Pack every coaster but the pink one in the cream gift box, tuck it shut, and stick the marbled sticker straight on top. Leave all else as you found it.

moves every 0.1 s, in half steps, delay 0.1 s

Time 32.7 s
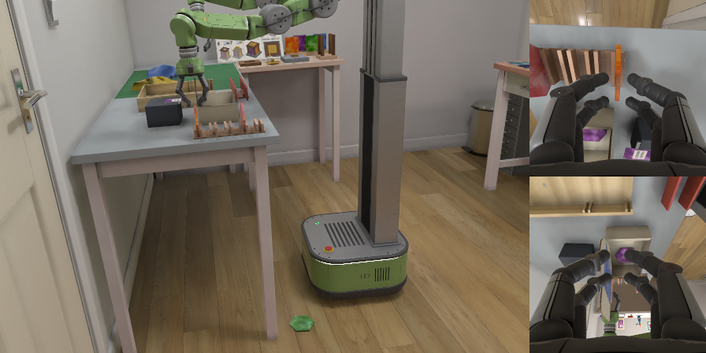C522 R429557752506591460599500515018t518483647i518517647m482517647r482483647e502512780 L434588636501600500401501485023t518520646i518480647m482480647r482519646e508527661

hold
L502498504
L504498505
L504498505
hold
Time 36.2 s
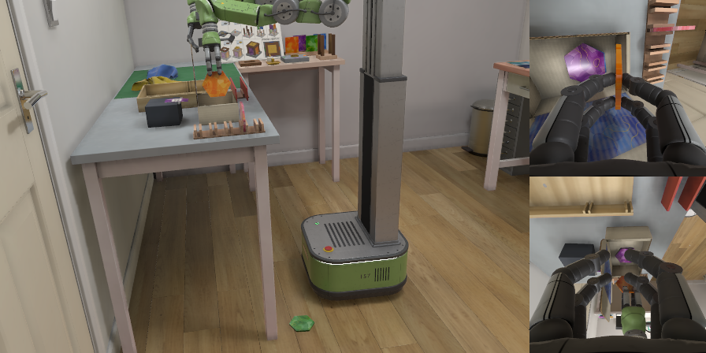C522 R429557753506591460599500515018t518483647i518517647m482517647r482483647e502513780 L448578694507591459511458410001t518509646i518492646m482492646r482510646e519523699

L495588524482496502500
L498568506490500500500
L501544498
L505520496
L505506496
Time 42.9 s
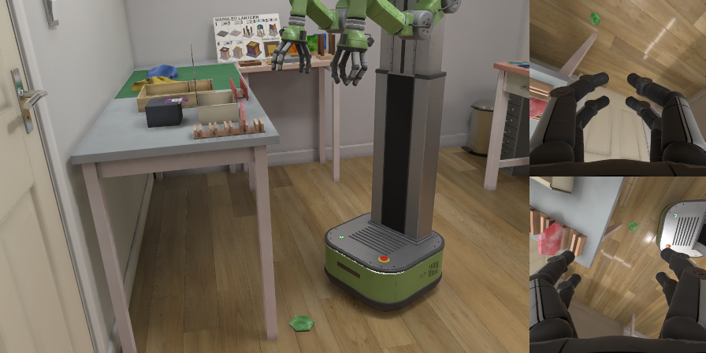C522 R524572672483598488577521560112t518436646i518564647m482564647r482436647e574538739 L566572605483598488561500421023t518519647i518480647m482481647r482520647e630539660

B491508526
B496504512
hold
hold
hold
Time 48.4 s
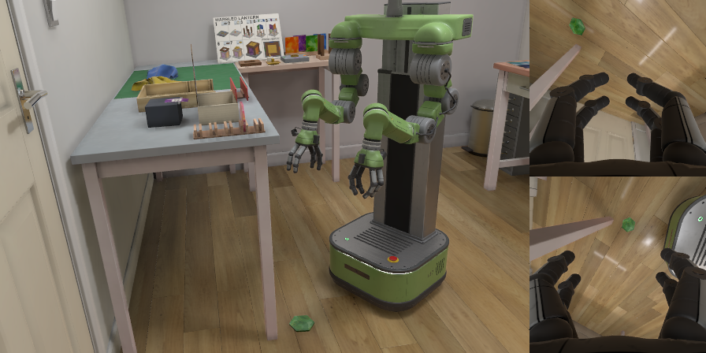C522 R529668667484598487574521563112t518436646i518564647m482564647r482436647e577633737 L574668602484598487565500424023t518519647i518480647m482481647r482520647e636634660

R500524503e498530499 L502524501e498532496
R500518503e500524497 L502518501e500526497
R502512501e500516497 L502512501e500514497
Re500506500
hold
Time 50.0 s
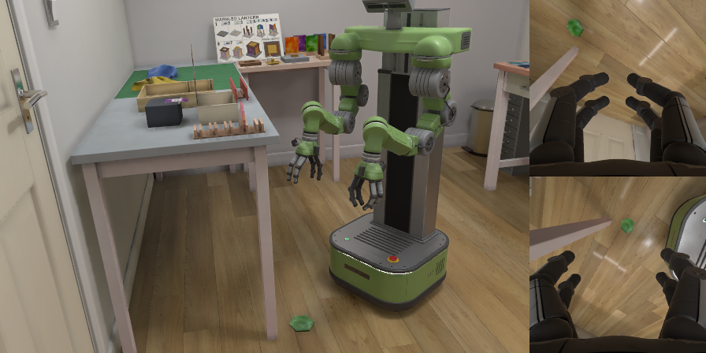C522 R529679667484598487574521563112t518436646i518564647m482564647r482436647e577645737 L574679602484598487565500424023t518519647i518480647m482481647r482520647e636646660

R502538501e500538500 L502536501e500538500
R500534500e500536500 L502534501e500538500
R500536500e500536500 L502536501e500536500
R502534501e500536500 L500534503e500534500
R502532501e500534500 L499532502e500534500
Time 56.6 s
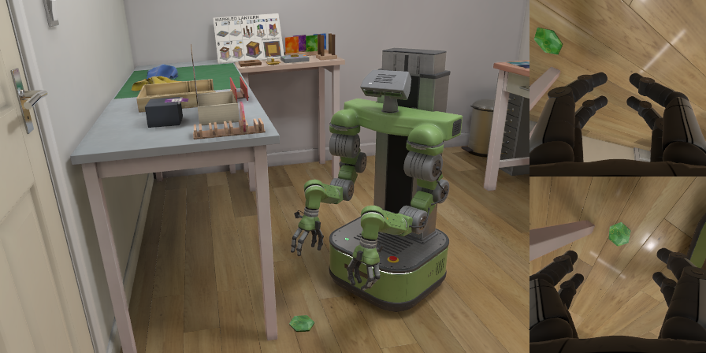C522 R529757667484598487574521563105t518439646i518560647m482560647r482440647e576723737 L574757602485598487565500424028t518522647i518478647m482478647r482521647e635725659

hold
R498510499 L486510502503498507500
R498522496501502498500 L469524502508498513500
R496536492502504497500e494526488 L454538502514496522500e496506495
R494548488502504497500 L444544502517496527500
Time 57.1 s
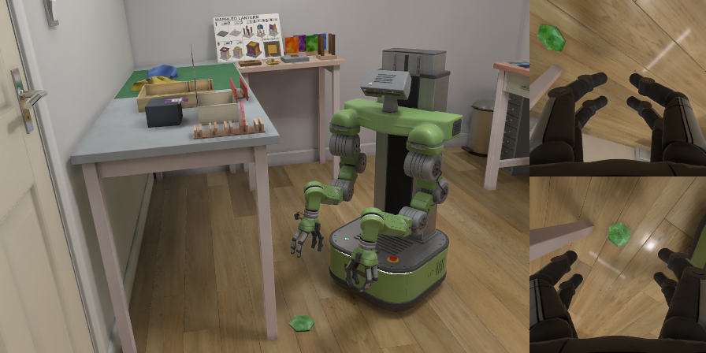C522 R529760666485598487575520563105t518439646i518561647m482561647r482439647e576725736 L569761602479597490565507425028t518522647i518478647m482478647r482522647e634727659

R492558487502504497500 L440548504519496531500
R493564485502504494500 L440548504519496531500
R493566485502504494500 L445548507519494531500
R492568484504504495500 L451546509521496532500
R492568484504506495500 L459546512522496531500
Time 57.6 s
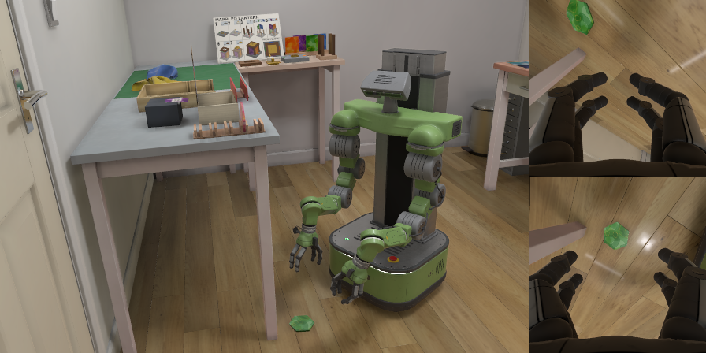C522 R527777663489599491578514560105t518439646i518561647m482561647r482439647e573732731 L553774604454589506563537432028t518522647i518478647m482478647r482522647e633732656

R492568484504506495500 L465546514523496529500
R492568484502504497500 L470542518523496529500
R492568484501504496500 L475542521523496529500
R493568485502506494500 L481538523523498529500
R492568484504506495500 L490538525524498528500
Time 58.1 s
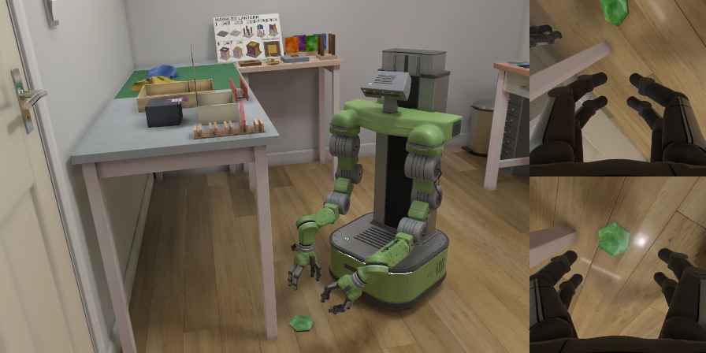C522 R525795658494600495582508557105t518439646i518561647m482561647r482439647e569737726 L544785609433571522551565444028t518522647i518478647m482478647r482522647e635738656

R492568484502504497500 L496536526524498528500
R492568484502504497500 L501534530524500528500
R493566485504506495500 L507532532526500526500
R493564485504506495500 L511530533527500527500
R494558488 L516530536527502527500
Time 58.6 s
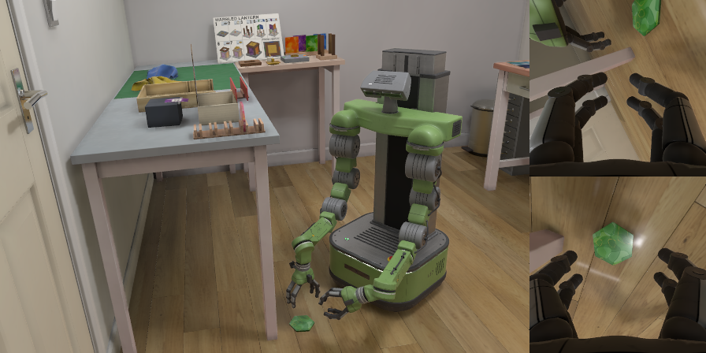C522 R523814654499600500585501553105t518439646i518561647m482561647r482439647e564740718 L544793617418546535533587463028t518522647i518478647m482478647r482522647e636743656

R494550491498502499500 L519528538526502526500
R496542492498502499500 L522526538527502524500
R496540495 L522526538528504523500
R495540496 L522526538528504523500
R497538498 L521526540526504522500
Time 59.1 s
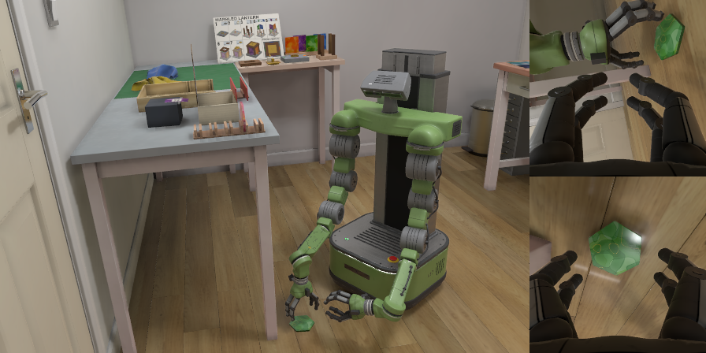C522 R521827652500600500586500552105t518439646i518561647m482561647r482439647e561741713 L549800627412517545512598486028t518522647i518478647m482478647r482522647e636747654

R497530498 L518522533520504517500
R498522499 L514514522513504512500
R498512499 L506506512508502506500
hold
R500498500500500500500
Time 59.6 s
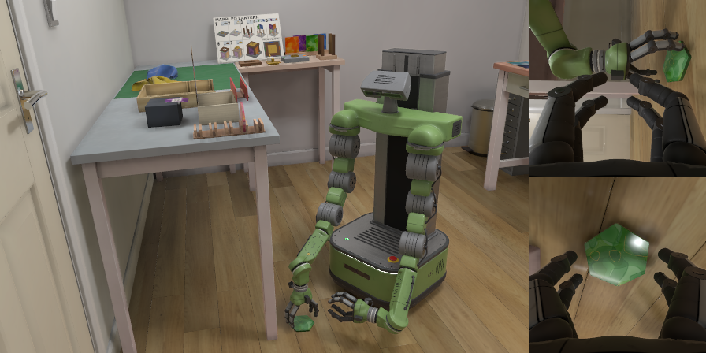C522 R521833651500600500586500552105t518439646i518561647m482561647r482439647e559741711 L552803633412500548500600500028t518522647i518478647m482478647r482522647e634749650

hold
hold
hold
R500500500
R498500499
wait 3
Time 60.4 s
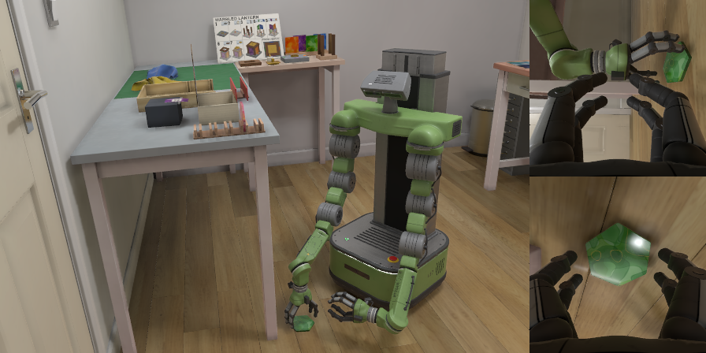C522 R520833651500600500586500552105t518439646i518561647m482561647r482439647e559741711 L552804633412500548500600500028t518522647i518478647m482478647r482522647e634749650

R500510500
R499518502
R499520502e491492489 L498500499
R500516500e493490490
R498512499e496494492 L500498500
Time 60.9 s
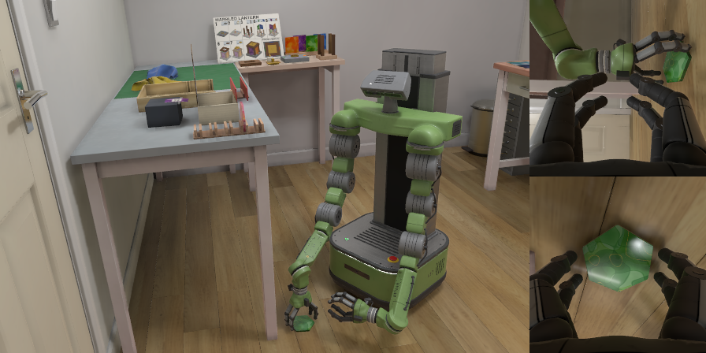C522 R520837652500600500586500552105t518439646i518561647m482561647r482439646e558740709 L552804633412500548500600500028t518522647i518478647m482478647r482522647e634748649

R498508499e498500496
R500504500
R500502500
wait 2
Rt500507500i500495500m500495500r500505500
R498500499
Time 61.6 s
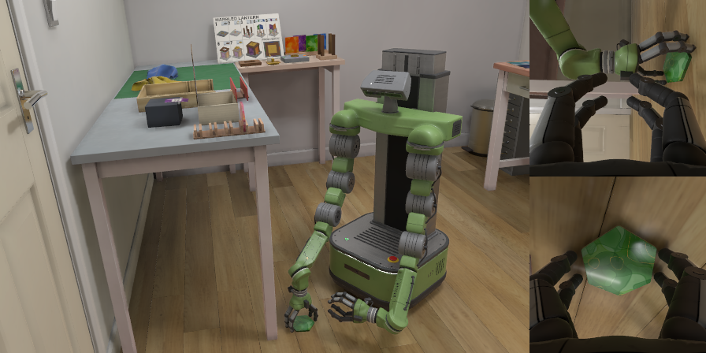C522 R520839651500600500586500552104t518441646i518561647m482560647r482440646e557740708 L552804633412500548500600500028t518522647i518478647m482478647r482522647e634748650

Ri500495500m500495500r500505500
R499500502t500501500i500495500m500495500r500506500
Ri500494500m500494500r500506500
R500500500t500501500i500494500m500494500r500506500
R503500500t500497500i500499500m500499500r500506500
Rt500501501i500494501m500494501r500506501
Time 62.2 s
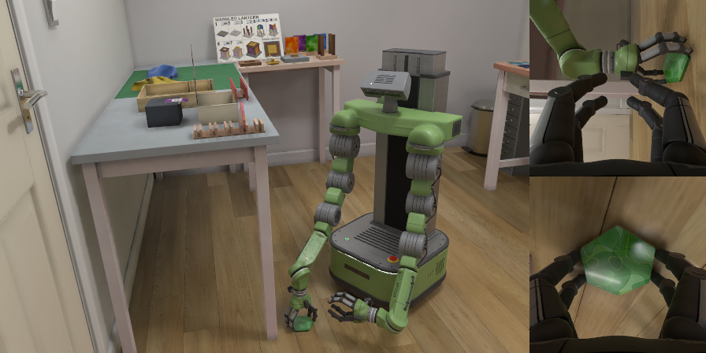C522 R520839651500600500586500552094t518445646i518555646m482555646r482445646e557740708 L552804633412500548500600500028t518522647i518478647m482478647r482522647e634748650

Rt500505501i500489501m500489501r500511501
hold
hold
hold
R500498500
R500494500
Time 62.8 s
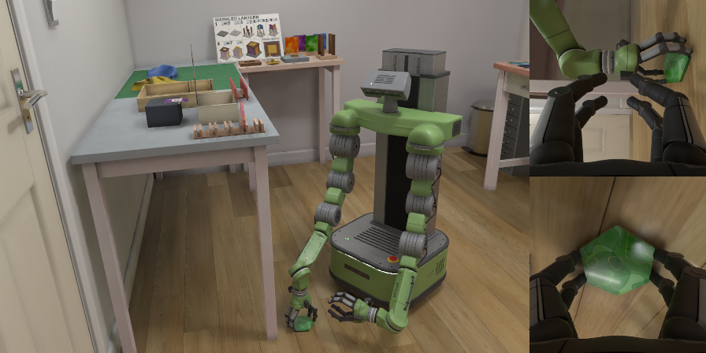C522 R520839652500600500586500552092t518445647i518554646m482554646r482446646e557740708 L552804633412500548500600500028t518522647i518478647m482478647r482522647e634748650

R500492500
R500490500
R500488500
R500486500
R500484500
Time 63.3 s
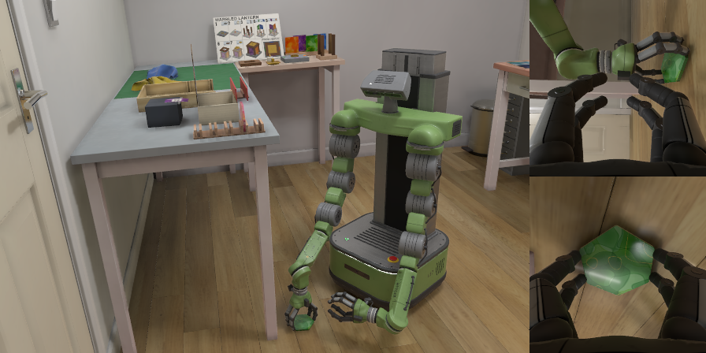C522 R520836651500600500586500552092t518445647i518554646m482554647r482446646e558740709 L552804633412500548500600500028t518522647i518478647m482478647r482522647e634748650

hold
hold
R500498500
hold
R500496500
R503482500
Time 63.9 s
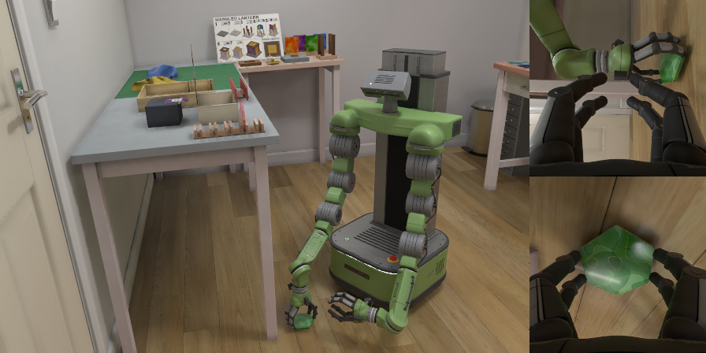C522 R520835651500600500586500552092t518445647i518554646m482554647r482446646e559740710 L552804633412500548500600500028t518522647i518478647m482478647r482522647e634748650

R505466496
R509450494
R511442495
R511436495
R511436495 L499500502
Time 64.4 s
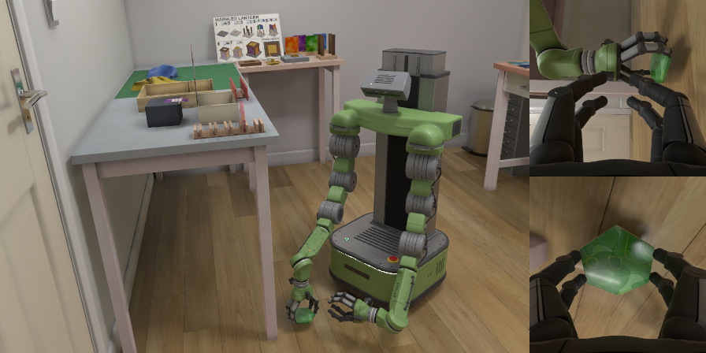C522 R522824650500600500586500552092t518445647i518554646m482553647r482446646e562739714 L552804633412500548500600500028t518522647i518478647m482478647r482522647e634748650

R512436494 L487500508
R512436494 L475498514
R509436494 L467498518
R509440494 L466498520
R508452496 L467498518500502500500
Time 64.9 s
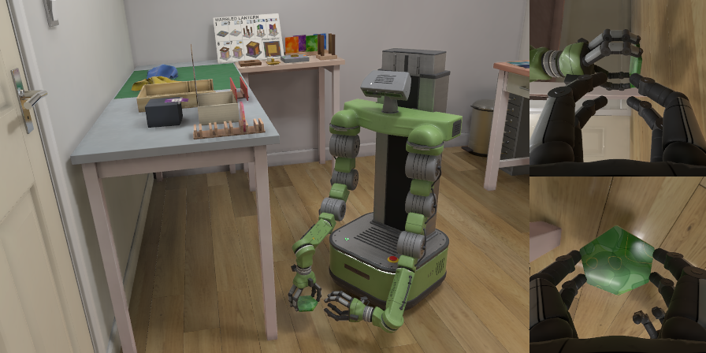C522 R525807649500600499586500552092t518445647i518554646m482553647r482446646e564736715 L546804636412500548500600500028t518522647i518478647m482478647r482522647e632749650

R507462497 L472498514
R504480498 L481498509
R501492498
hold
hold
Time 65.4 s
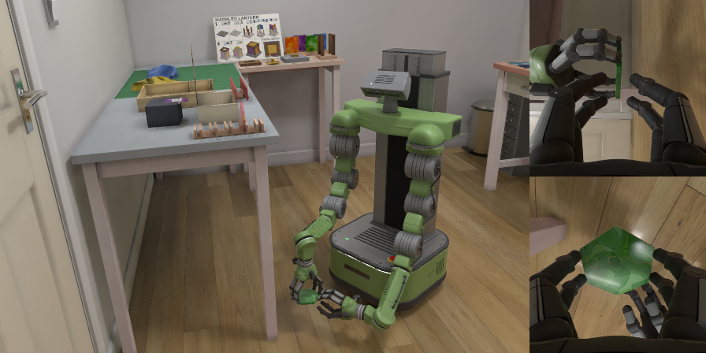C522 R526801648500600500586500552092t518445647i518554646m482553647r482446646e564734715 L541803639413500549500600500028t518522647i518478647m482478647r482522647e630748650

L486498509
L470498518
L467498518
L478500514
L490500507
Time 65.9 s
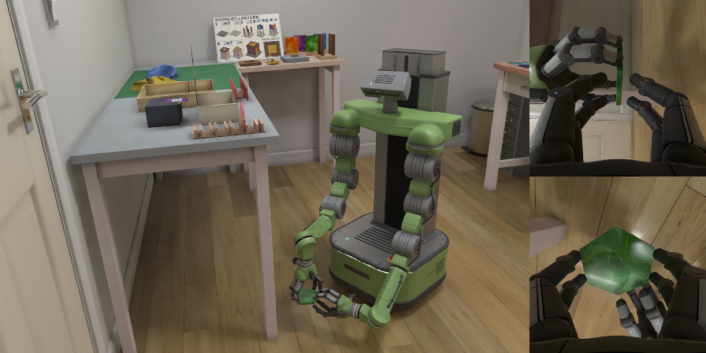C522 R526801648500600500586500552092t518445647i518554647m482553647r482446646e564734715 L536803642413500549500600500028t518522647i518478647m482478647r482522647e627748650

L496498502
hold
hold
Lt500497500i500503500m500503500r500496500
Lt500494500i500505500m500506500r500494500
L500498500i500505500r500494500
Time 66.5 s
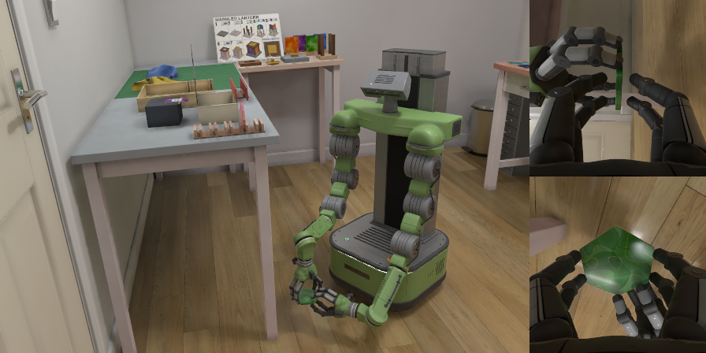C522 R526801648500600500586500552092t518445647i518554646m482553647r482446646e564734715 L535803642413500549500600500025t518521647i518479647m482479647r482520647e627748650

Lt500494500i500506500m500506500r500494500
Lt500495500i500506500m500506500r500494500
Lt500495500i500506500m500506500r500494500
Lt500495500i500506500m500506500r500494500
Lt500495500i500506500m500506500r500493500
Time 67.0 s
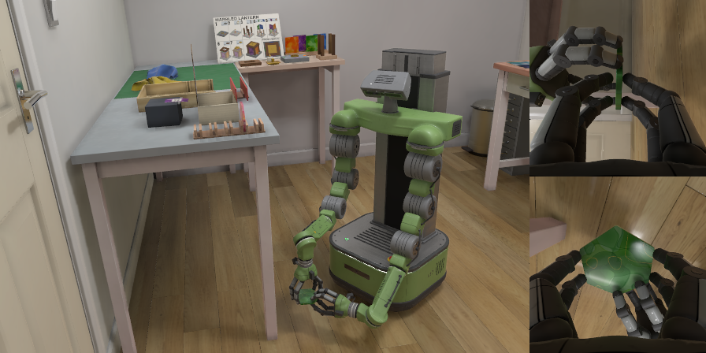C522 R526801648500600500586500552092t518445647i518554647m482553647r482446646e564734715 L535803642413500549500600500008t518512647i518488647m482488647r482512647e627748650

Lt500499500i500506500m500506500r500499499
L499498502t500495498i500507497m500507497r500492496
Lt500488494i500517491m500517491r500481490
Lt500480489i500525484m500526484r500470483
Lt500479488i500527483m500528483r500469481
Lt500480489i500527484m500527484r500469482
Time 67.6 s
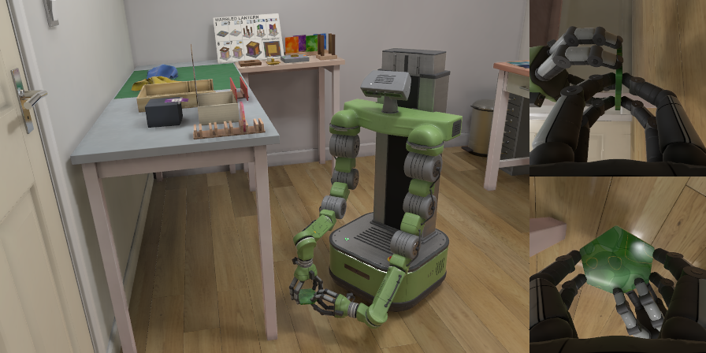C522 R526801648500600500586500552093t518445647i518554647m482554647r482445646e564734715 L535803642413500549500600500001t518509646i518492646m482492646r482509646e627748650

Rt500504500i500493501m500493501r500509501 Lr500470483
Rt500501500i500498500m500498500r500503500
R500498500t500499500i500501500m500501500r500499500
R500496500t500498500i500501500m500501500r500498500
Rt500498500i500502500m500502500r500498500
R502496501t500497500i500502500m500502500r500498500
R502492501i500503500m500503500r500497500
R500474500i500503500m500503500r500497500
R499454502
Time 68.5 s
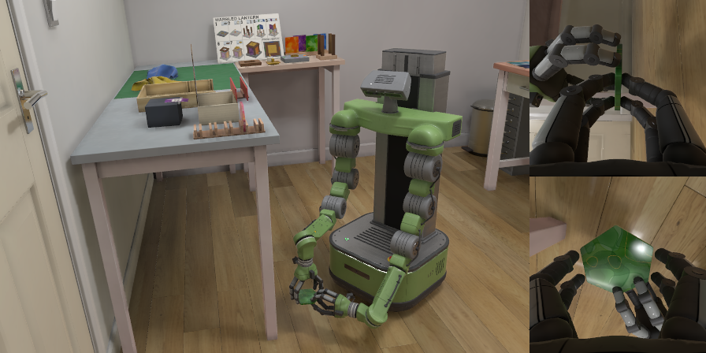C522 R526800648500600500586500552100t518441647i518557647m482557647r482442646e564734715 L535803642413500549500600500001t518509646i518492646m482492646r482509646e627748650

R500438507499500502500r500499500
R502430514498498503500
R504422528495494506500 L499492492495498496500
R506418539493490510500 L500486480490498493500
R506414546492488511500 L501478468482496487500
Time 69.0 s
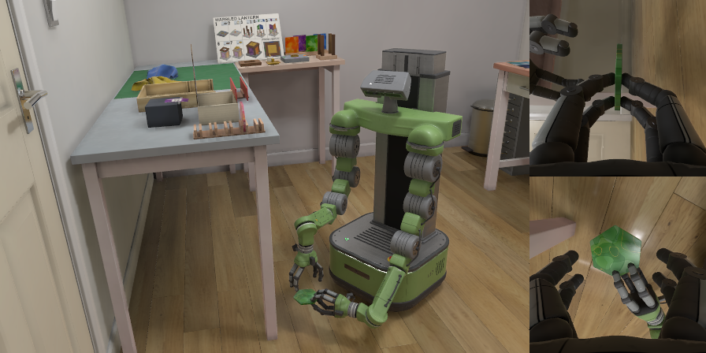C522 R527782653496600497584505554101t518441647i518559647m482559647r482441646e568730722 L535803641412503548502600498001t518509646i518492646m482492646r482509646e629748652

R505414548492488511500 L500474458477496484500
R505414548493488513500 L500468453472496480500
R504418545495488511500 L499466450472496477500
R505430538496490509500e516488529 L500466448472496474500
R505446531497492508500e510498520 L502466450472496474500e505484504
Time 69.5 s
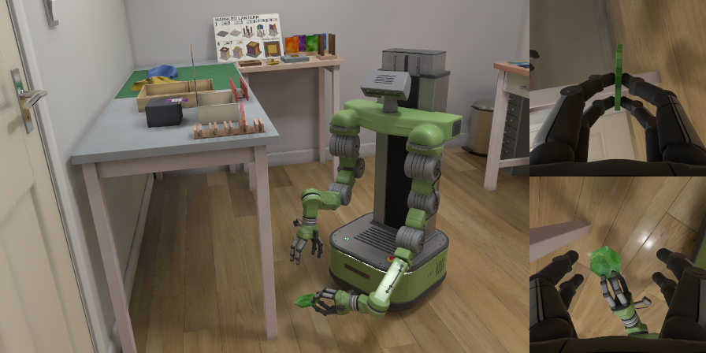C522 R528760664486598488577518562101t518441647i518559647m482559647r482441646e574725734 L535796629414528542519595476001t518509646i518492646m482492646r482509646e634744656

R503470517e504502508 L504464451472498474500
Re502500501 L507462453472498474500e498488499
L510458455473498473500
L515458459473500473500
L520452462473502473500
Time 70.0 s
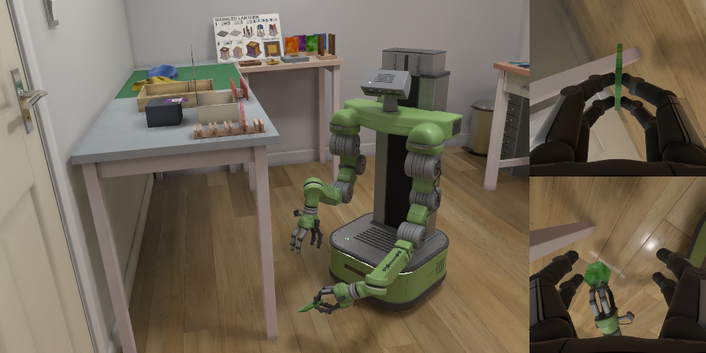C522 R528755667484598487574520564101t518441647i518559647m482559647r482441646e575725735 L537788616423557529541579454001t518509646i518492646m482492646r482509646e634740656

R500498503 L523452465473502473500
L528450468474502471500
L534446470475502470500
L540444475477502471500
L542442479477504471500
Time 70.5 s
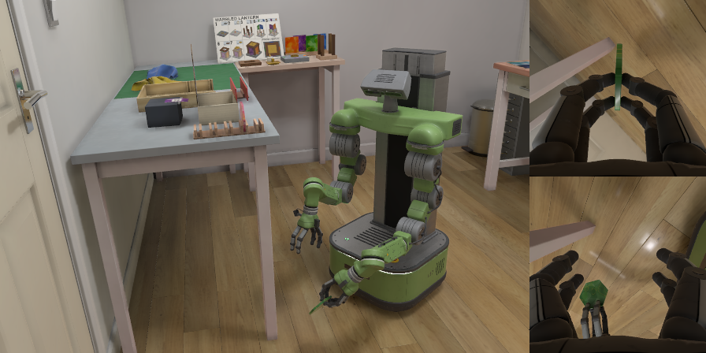C522 R528755667484598487574520564101t518441647i518559647m482559647r482441646e575725735 L545775607442580514558553438001t518509646i518492646m482492646r482509646e633734655

L547440482478506469500
L552438486476506468500
L557436489476506468500
L560436492479506468500
L559440493482504470500
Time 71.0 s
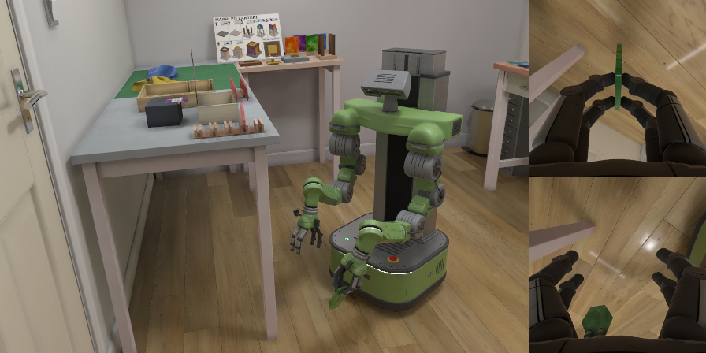C522 R528755667484598487574520564101t518441647i518559647m482559647r482441646e575725735 L559759602466594496565521427001t518509646i518492646m482492646r482509646e632726656

L551448495486504475500e496480499
L538460498490504480500e492490497
L527472500493504485500e492494497
L514486501497504490500e495494496
Le497496498
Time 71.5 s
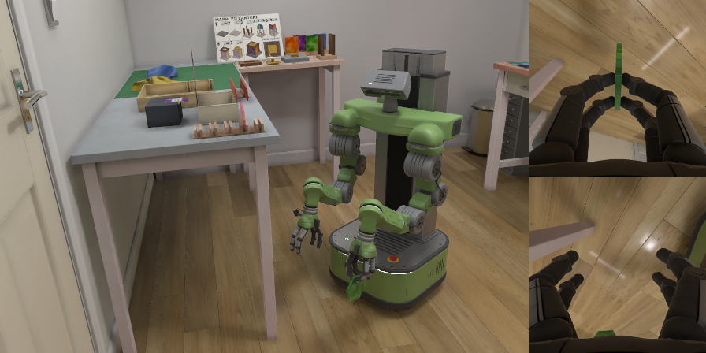C522 R528755667484598487574520564101t518441647i518559647m482559647r482441646e575725735 L571749600483598486565501424001t518509646i518492646m482492646r482509646e631722656

hold
hold
hold
R500496500 L500494503
R500490500e500492500 L502488501e502488501
R500482500e500484500 L500482500e502482501
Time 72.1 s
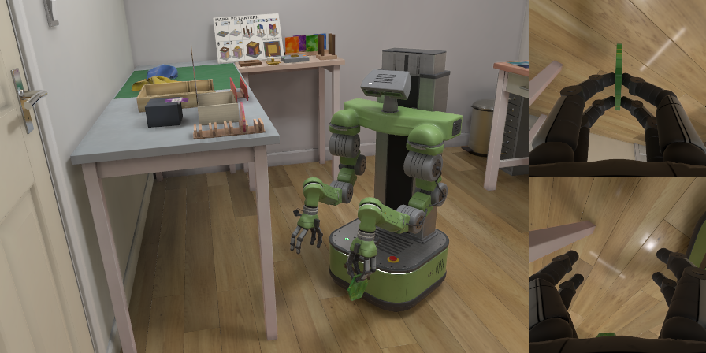C522 R528754667484598487574520564101t518441647i518559647m482559647r482441646e575725735 L571748600484598486565500424001t518509646i518492646m482492646r482509646e631721656

R500476500e502476501 L500476500e500476500
R500470500e502470501 L502470501e500472500
R502464501e502464501 L502462501e500464500
R502458501e500460500 L500458500m500528483r500471484e500458500
R502452501e500456500 L499452502e500454500
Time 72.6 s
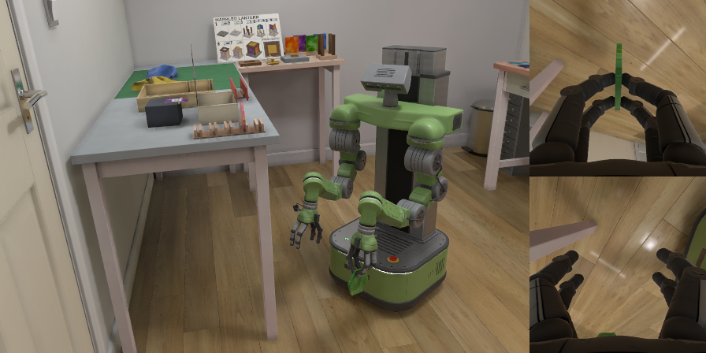C522 R528747667484598487574520564101t518441647i518559647m482559647r482441646e575716735 L571740600484598486565500424001t518509646i518492646m482492646r482509646e631713656

R500446500e498450499 L500446503e498450499
R500442500e498448499 L502442501e498448499
R500448500e500452500 L500448500e498450499
R500452500e500454500 L500450500e500452500
R502452501e500454500 L502450501e500452500
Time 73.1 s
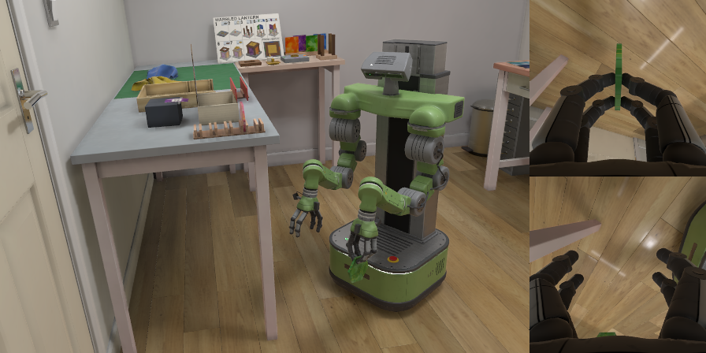C522 R528733667484598487574521564101t518441647i518559647m482559647r482441646e575703734 L571727600484598487565500424001t518509646i518492646m482492646r482509647e631699655

R502452501e502454501 L502452501e500454500
R502452501e500452500 L500450500e500454500
R500452500e500454500 L500450500e500452500
R499452502e500454500 L502450501e500452500
R500452503e500454500 L502454501e500454500
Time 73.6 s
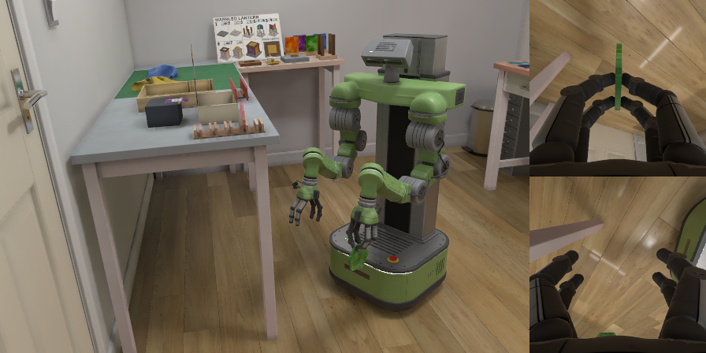C522 R528720667484598487574521564101t518441647i518559647m482559647r482441646e575690734 L571714600484598486565500424001t518509646i518492646m482492646r482509647e631687655

R502456501e502456501 L502456501e500456500
R500454500e500456500 L500454500e500456500
R500456500e500456500 L499454502e500456500
R500454500e500454500 L500452503e500454500
R502456501e502456501 L502456501e500456500
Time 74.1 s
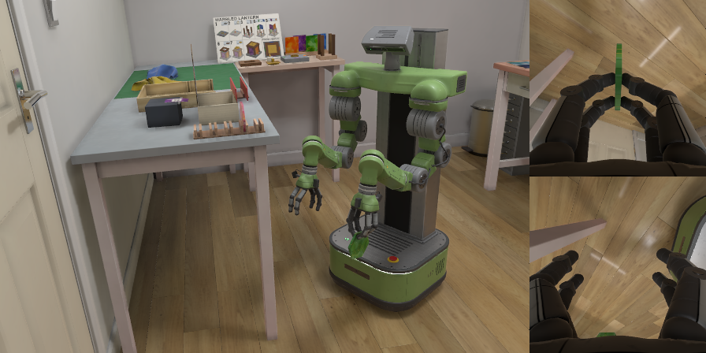C522 R528708667484598487574520564101t518441647i518559647m482559647r482441646e575678734 L571702600484598486565500424001t518509646i518492646m482492646r482509647e631675655

R502454501e500456500 L502454501e500456500
R502456501e500458500 L500454500e500456500
R500456500e500458500 L500454500e500458500
R502458501e500460500 L502458501e500460500
R500458503e500460500 L502460501e500460500
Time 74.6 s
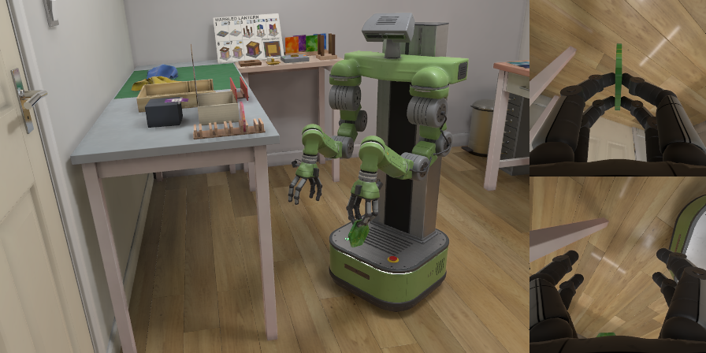C522 R528697667484598487574520564101t518441647i518559647m482559647r482441646e575667734 L571691600484598487565500424001t518509646i518492646m482492646r482509647e631664655

R500460503e502460501 L502458501e500460500
R500456500e500458500 L502456501e500458500
R500458500e500458500 L499456502e500458500
R502456501e500458500 L499456502e500458500
R502460501e502460501 L502458501e500460500
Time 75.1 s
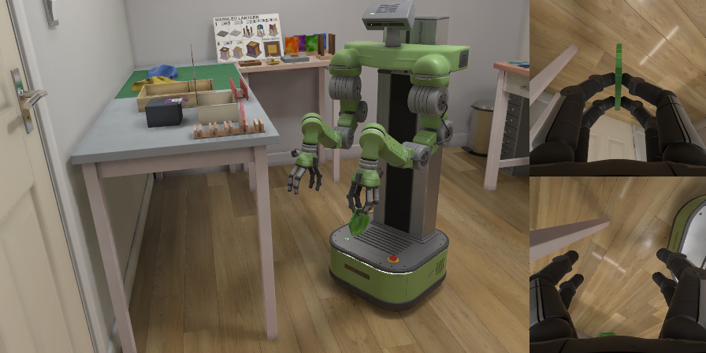C522 R528686667484598487574520564101t518441647i518559647m482559647r482441646e575656735 L571680600484598487565500424001t518509646i518492646m482492646r482509647e631653655

R502458501e500460500 L502458501e500460500
R502458501e500460500 L502458501e500460500
R500456500e500460500 L502456501e500458500
R500458500e500460500 L502458501e500458500
R500458503e500460500 L502458501e500458500
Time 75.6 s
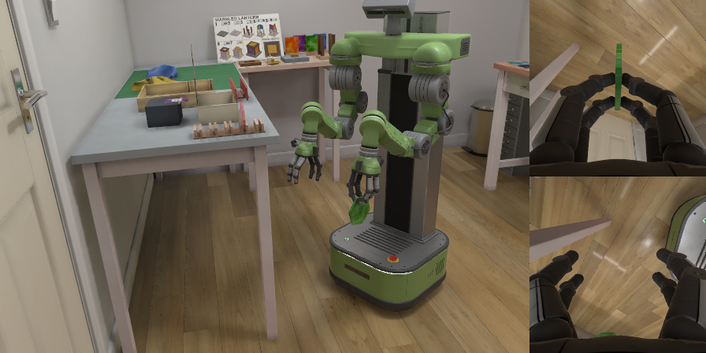C522 R528675667484598487574521564101t518441647i518559647m482559647r482441646e575645734 L571669600484598486565500424001t518509646i518492646m482492646r482509647e631642655

R500460503e502460501 L499460502e498460499
R502458501e500460500 L499458502e498460499
R500460500e500460500 L502458501e500462500
R500460500e500462500 L502458501e500462500
R502462501e500464500 L502460501e500462500
